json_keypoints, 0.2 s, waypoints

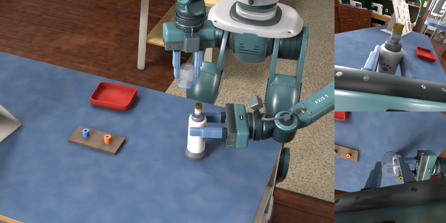R 515 -83 191, 2 0 -100, -42 91 -1, 36. L 579 -44 91, 26 -97 0, -97 -26 0, 40. Camera 1569 158 913, -76 -21 -61, -27 96 2
{"right": {"points": [513.1, -82.8, 311.0, 527.0, -108.6, 191.3, 503.4, -57.5, 190.8]}, "left": {"points": [548.0, 71.8, 91.4, 549.6, -51.9, 90.7, 607.8, -36.5, 90.9]}}

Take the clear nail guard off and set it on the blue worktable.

{"right": {"points": [493.1, -98.4, 272.1, 496.8, -108.1, 152.2, 491.2, -88.7, 152.1]}, "left": {"points": [549.3, 72.1, 91.5, 568.8, -46.7, 90.8, 589.1, -41.5, 91.0]}}
